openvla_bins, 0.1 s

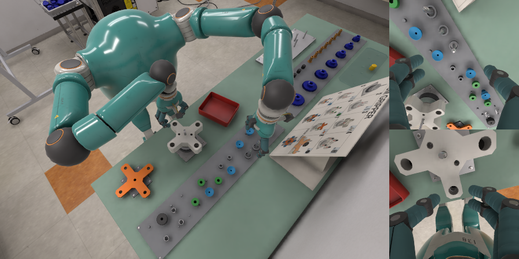R -80 -40 747, 3 49 87, -85 47 -23, 41, tips 0 -30 145, 12 29 146, -12 29 147. L 205 35 662, 5 49 87, 12 86 -50, 89, tips 0 54 145, 12 -52 147, -12 -53 146. Base. Camera 756, -5 -50 -87

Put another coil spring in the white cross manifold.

128 136 119 129 135 140 84 128 128 128 128 128 128 128 128 128 128 128 128 128 128 128 180 128 128 128 128 128 128 128 128 128 128 128 128
